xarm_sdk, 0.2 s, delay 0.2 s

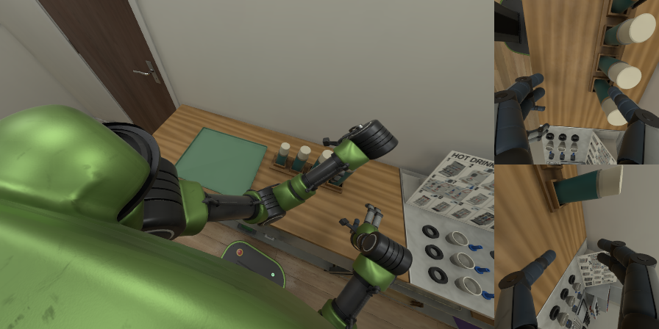R 462 -258 192, 89 -8 -46, 46 -5 89, 62, tips 0 -40 146, 12 39 147, -12 39 147. L 541 -78 287, -3 3 -100, 99 13 -2, 96, tips 0 57 145, 12 -56 147, -12 -56 146. Base. Head 31 58. Camera 93 34 820, 46 27 -84, 51 -86 0
right.set_servo_cartesian([461.8, -258.1, 191.7, 117.2, -0.2, 84.6])
right.set_gripper_position(418)
right.move_thumb(0.0, -40.3, 145.5)
right.move_index(11.5, 38.9, 146.7)
right.move_middle(-11.5, 38.6, 146.6)
left.set_servo_cartesian([540.9, -78.3, 286.8, -178.8, -1.8, 97.2])
left.set_gripper_position(648)
left.move_thumb(0.0, 57.2, 145.3)
left.move_index(11.5, -56.2, 146.6)
left.move_middle(-11.5, -55.8, 146.1)
base.move(0.0, 0.0, 0.0)
head.move(30.5, 57.6)

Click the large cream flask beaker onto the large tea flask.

finish()
